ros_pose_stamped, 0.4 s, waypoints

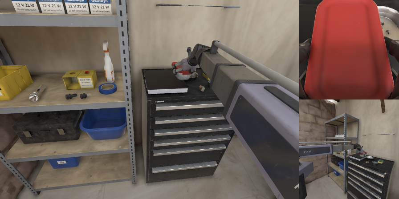R 614 -727 114, 56 -53 -64, -68 -73 0, 93, tips 18 -56 147, 18 53 147, -18 43 147, -18 -45 147. Camera 267 67 436, 51 -67 -55, -79 -62 2
pose: {position: {x: 0.6140, y: -0.7266, z: 0.1136}, orientation: {x: 0.843, y: -0.333, z: 0.393, w: 0.157}}
gripper: {position: 0.0930}
thumb: {thumb_x: 0.0184, thumb_y: -0.0559, thumb_z: 0.1470}
index: {index_x: 0.0184, index_y: 0.0530, index_z: 0.1468}
middle: {middle_x: -0.0184, middle_y: 0.0430, middle_z: 0.1469}
ring: {ring_x: -0.0184, ring_y: -0.0446, ring_z: 0.1468}

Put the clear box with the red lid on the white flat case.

pose: {position: {x: 0.6825, y: -0.6787, z: 0.1145}, orientation: {x: 0.837, y: -0.346, z: 0.392, w: 0.160}}
gripper: {position: 0.0779}
thumb: {thumb_x: 0.0184, thumb_y: -0.0448, thumb_z: 0.1479}
index: {index_x: 0.0184, index_y: 0.0336, index_z: 0.1466}
middle: {middle_x: -0.0184, middle_y: 0.0293, middle_z: 0.1458}
ring: {ring_x: -0.0184, ring_y: -0.0288, ring_z: 0.1457}
